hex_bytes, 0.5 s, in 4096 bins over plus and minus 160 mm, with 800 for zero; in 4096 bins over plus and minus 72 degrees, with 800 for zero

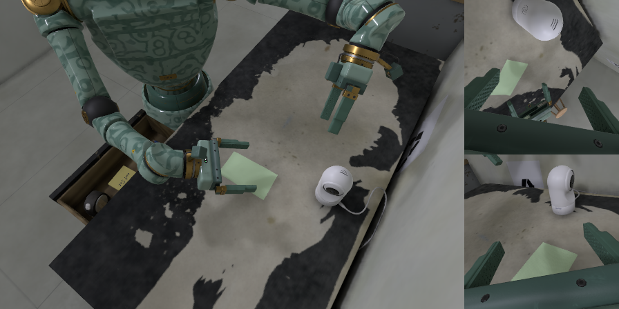R 14 621 333, 95 29 11, 11 -1 -99, 110. L 193 508 382, -32 76 -56, -13 -63 -77, 110. Camera 1464, -3 86 51, 100 4 0

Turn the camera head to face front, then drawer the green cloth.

80080080080080080000088C8AA9918FE8085F8000
